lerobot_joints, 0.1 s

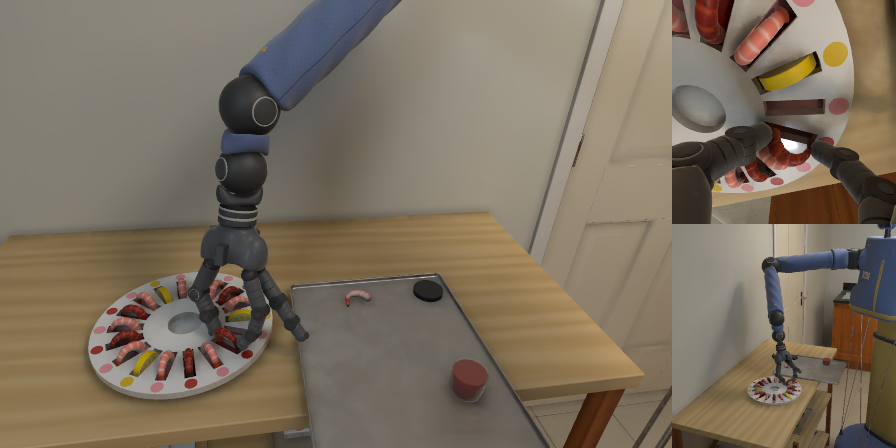R joints 89 27 -125 95 -40 4 -33, 743 -54 43, -2 29 -96, -99 -16 -2, 82, tips 0 -23 177, 15 124 157, -15 38 180. Torso joints 946. Base. Camera 343 381 567, 37 -79 -49, -89 -45 3
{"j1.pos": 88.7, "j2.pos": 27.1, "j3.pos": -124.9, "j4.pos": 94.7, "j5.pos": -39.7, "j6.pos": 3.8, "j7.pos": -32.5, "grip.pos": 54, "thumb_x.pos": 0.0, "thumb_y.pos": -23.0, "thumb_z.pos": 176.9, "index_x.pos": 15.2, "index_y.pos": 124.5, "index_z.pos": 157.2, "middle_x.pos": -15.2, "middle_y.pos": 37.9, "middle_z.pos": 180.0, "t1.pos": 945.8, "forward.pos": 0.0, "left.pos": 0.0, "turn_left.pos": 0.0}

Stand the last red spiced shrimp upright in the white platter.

{"j1.pos": 88.7, "j2.pos": 26.7, "j3.pos": -125.0, "j4.pos": 94.5, "j5.pos": -40.2, "j6.pos": 4.0, "j7.pos": -32.6, "grip.pos": 44, "thumb_x.pos": 0.0, "thumb_y.pos": -18.1, "thumb_z.pos": 175.0, "index_x.pos": 15.2, "index_y.pos": 126.8, "index_z.pos": 155.6, "middle_x.pos": -15.2, "middle_y.pos": 29.9, "middle_z.pos": 178.5, "t1.pos": 945.8, "forward.pos": 0.0, "left.pos": 0.0, "turn_left.pos": 0.0}
